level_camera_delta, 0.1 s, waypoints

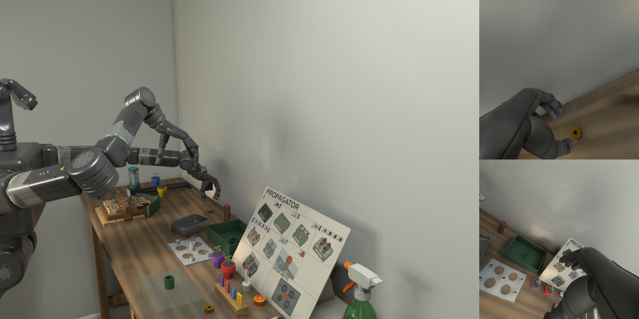R -209 331 1300, 0 100 0, 93 0 37, 96, tips 15 -12 123, 21 106 124, 4 106 125, -13 107 122, -28 104 102. L -142 642 1794, 0 100 0, -78 0 -63, 40, tips 15 -19 124, 24 -74 126, 6 -75 126, -10 -40 66, -22 -39 60. Base. Camera 713, 0 25 97, 100 1 0

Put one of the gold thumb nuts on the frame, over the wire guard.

R500500500500500500500t500500500 L500500500500500500501t500500500r500499499l500500500 B499500500
